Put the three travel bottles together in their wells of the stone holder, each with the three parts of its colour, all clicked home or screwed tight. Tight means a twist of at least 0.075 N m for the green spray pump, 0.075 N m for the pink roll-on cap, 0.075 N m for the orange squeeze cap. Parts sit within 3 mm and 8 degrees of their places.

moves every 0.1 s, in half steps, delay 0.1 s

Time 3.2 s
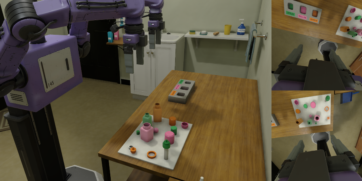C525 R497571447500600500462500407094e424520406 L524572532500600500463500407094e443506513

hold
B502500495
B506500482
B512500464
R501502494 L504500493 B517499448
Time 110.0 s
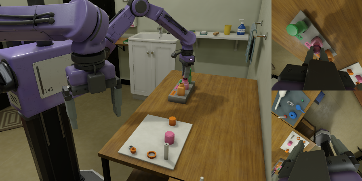C525 R474571358500600500411500455094e392522374 L570624549500600500523500403024e502522530

hold
L500508500
hold
hold
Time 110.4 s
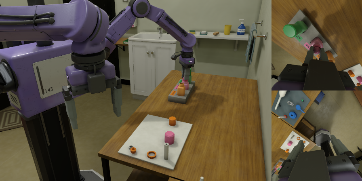C525 R474571358500600500411500455094e392522374 L570626549500600500523500403024e503523530

hold
L500498500500500500511
hold
hold
hold
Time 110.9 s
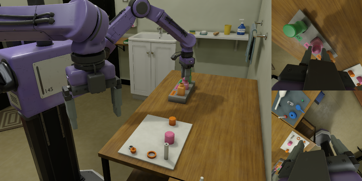C525 R474571358500600500411500455094e392522374 L570626549500600500523500403035e503523530

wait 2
L499486495
L493472484
L483460450
L469458412500498500517
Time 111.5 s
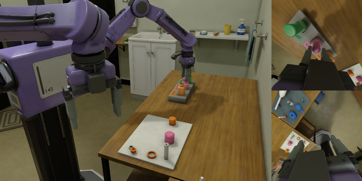C525 R474571359500600500411500455094e392522374 L569624548500600500523500403035e502521528

L457462377
L450470354
L446480344502498501500
L444486341500496500500
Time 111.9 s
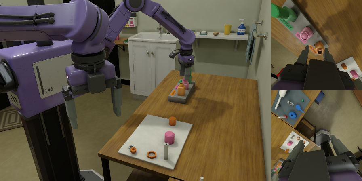C525 R474571358500600500411500455094e392522374 L564618531500600500524500403052e496514520

L444492341
L442496340499496502500
L442500340
L443504338499496502500
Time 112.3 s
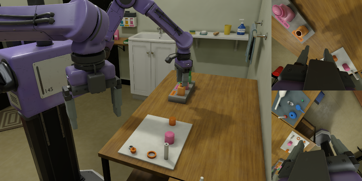C525 R474571358500600500411500455094e392522374 L554616502500600501526501404052e487509502

L443508338
L443512338
L443516338499498502500
L445520339499496502500
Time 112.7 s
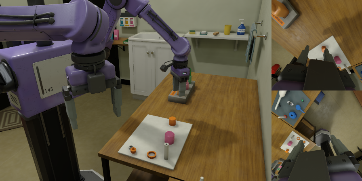C525 R474571358500600500411500455094e392522374 L546617479500600501528501404052e482509492

L445526339
L446532342497496501500
L448544350
L453556365e503544441
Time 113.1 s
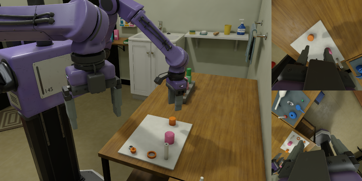C525 R474571358500600500411500455094e392522374 L536621450500600501530501405052e477514475

L464558400497498501500e514540457
L479552438e519532472
L492534470
L497518489
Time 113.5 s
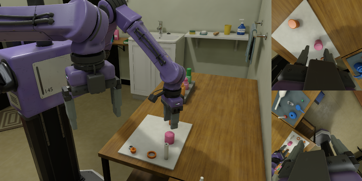C525 R474571358500600500411500455094e392522374 L531630435500600501531501405052e478519470

hold
hold
hold
hold
hold
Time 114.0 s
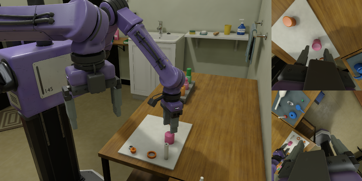C525 R474571358500600500411500455094e392522374 L530632433500600500531500405052e479521469

L498516499
L497534498
L497554498
L498560499
L500554500
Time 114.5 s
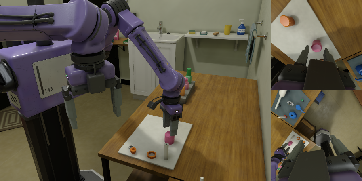C525 R474571358500600500411500455094e392522374 L530636433500600500531500405052e481523467

L500540500
hold
hold
hold
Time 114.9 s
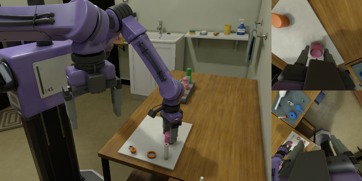C525 R474571358500600500411500455094e392522374 L530644433500600500531500405052e483527465

L500502500
L500502500500500500484
hold
hold
hold
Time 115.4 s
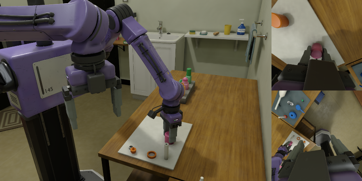C525 R474571358500600500411500455094e392522374 L530644433500600500531500405039e484527465

hold
L500498500500500500495
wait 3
L499486502
L502472508500496500500
L509454531500484500500
